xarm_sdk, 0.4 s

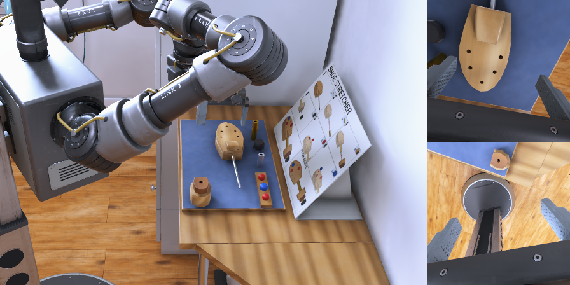R 336 -193 333, 0 0 -100, 0 -100 0, 110. L 578 -42 109, -1 0 -100, -86 51 1, 110. Base. Camera -272 -1082 1057, 49 62 -61, 81 -58 6
right.set_servo_cartesian([336.4, -192.5, 333.4, -179.9, -0.1, 0.0])
right.set_gripper_position(850)
left.set_servo_cartesian([578.1, -42.1, 108.9, 179.6, 0.0, -120.7])
left.set_gripper_position(850)
base.move(0.0, 0.0, 0.0)

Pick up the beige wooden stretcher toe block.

right.set_servo_cartesian([335.9, -192.4, 333.6, -179.8, -0.1, 0.0])
left.set_servo_cartesian([589.5, -49.5, 100.1, 180.1, 0.1, -118.7])
